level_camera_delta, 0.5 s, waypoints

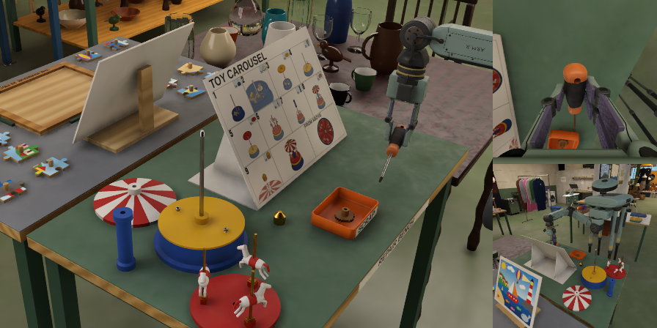R 393 755 1389, -5 99 -11, 92 0 -39, 33. Base. Camera 835, 2 52 85, 100 -4 0

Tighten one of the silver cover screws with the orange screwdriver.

R483436506549482484490 B500500500
